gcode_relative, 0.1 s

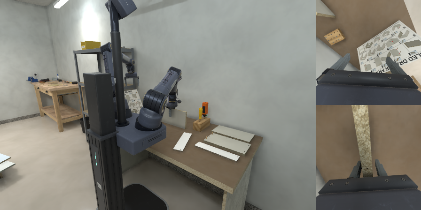R 562 64 99, 0 0 -100, -100 -2 0, 40. L 435 468 355, 11 8 -99, -71 70 -3, 110. Base. Camera -558 -798 597, 71 65 -27, 68 -74 -1

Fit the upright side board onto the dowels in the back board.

T1 G91 G1 X-0.2 Y-0.1 Z-0.6
